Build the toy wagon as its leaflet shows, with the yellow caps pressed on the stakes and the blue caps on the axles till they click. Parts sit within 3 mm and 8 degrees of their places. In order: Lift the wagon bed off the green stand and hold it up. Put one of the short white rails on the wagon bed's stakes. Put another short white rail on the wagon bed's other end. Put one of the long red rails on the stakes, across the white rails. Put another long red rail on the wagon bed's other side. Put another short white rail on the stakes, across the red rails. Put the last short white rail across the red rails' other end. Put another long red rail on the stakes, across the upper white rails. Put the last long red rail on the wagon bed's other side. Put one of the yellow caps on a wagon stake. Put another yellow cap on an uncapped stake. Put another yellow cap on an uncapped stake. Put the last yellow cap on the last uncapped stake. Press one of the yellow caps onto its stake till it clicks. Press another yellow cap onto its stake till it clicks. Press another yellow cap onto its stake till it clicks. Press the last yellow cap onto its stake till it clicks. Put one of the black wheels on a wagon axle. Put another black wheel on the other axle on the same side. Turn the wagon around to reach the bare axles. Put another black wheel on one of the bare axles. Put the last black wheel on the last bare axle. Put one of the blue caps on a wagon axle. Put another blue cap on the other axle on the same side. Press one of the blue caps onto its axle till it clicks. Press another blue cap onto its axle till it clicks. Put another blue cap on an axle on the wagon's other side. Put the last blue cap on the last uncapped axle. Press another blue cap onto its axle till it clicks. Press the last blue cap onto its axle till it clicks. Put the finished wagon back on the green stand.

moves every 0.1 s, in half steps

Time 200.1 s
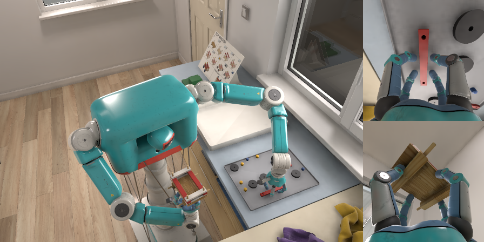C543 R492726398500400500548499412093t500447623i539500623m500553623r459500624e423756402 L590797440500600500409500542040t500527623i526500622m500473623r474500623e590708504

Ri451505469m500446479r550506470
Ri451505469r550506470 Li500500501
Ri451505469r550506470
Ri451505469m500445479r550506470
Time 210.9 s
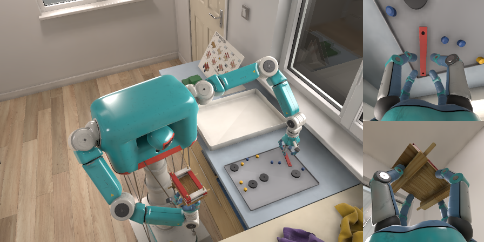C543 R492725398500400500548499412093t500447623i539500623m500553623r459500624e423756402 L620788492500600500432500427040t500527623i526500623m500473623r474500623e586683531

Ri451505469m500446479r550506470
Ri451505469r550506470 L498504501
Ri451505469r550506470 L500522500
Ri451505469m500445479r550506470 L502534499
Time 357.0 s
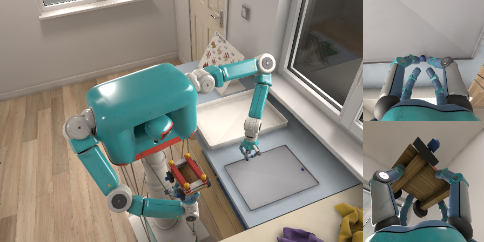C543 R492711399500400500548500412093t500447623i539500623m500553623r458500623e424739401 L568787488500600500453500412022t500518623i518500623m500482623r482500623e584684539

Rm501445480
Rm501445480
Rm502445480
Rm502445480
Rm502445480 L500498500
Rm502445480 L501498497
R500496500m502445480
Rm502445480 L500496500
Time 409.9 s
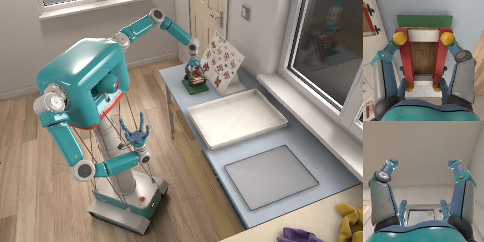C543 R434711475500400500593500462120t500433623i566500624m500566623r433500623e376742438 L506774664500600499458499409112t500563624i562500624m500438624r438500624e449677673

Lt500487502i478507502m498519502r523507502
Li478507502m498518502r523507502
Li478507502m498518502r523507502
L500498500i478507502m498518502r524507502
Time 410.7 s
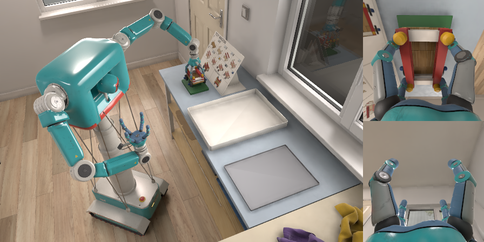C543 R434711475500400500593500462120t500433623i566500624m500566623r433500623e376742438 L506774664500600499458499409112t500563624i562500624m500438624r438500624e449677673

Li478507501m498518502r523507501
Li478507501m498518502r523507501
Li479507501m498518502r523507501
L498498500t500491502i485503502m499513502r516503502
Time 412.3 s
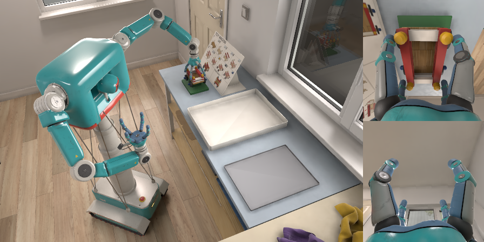C543 R434711475500400500593500462120t500433623i566500624m500566623r433500623e376742438 L506772664500600499458499409126t500573623i573500624m500428623r428500623e448675674

L498426502
L498412502
L498422500
L498444500
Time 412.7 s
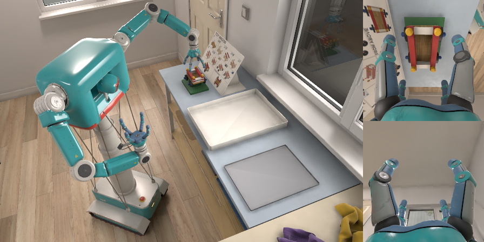C543 R434711475500400500593500462120t500433623i566500624m500566623r433500623e376742438 L506754664500600499458499409126t500573623i573500624m500428623r427500623e442666676

L500470500
hold
hold
hold
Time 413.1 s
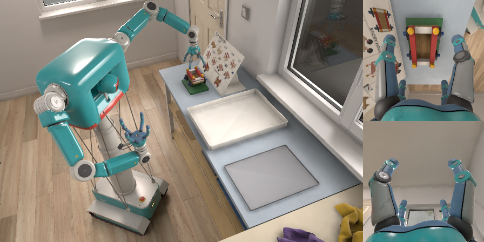C543 R434711475500400500593500462120t500433623i566500624m500566623r433500623e376742438 L506752664500600499458499409126t500573623i573500624m500428623r427500623e442666676

hold
hold
hold
hold
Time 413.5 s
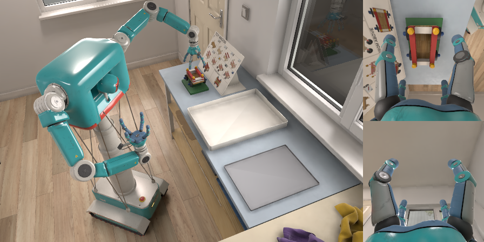C543 R434711475500400500593500462120t500433623i566500624m500566623r433500623e376742438 L506752664500600499458499409126t500573623i573500624m500428623r427500623e442666676

hold
hold
hold
hold
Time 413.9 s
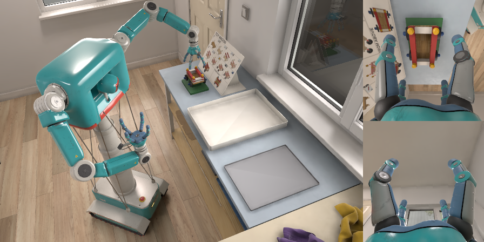C543 R434711475500400500593500462120t500433623i566500624m500566623r433500623e376742438 L506752664500600499458499409126t500573623i573500624m500428623r427500623e442666676

done
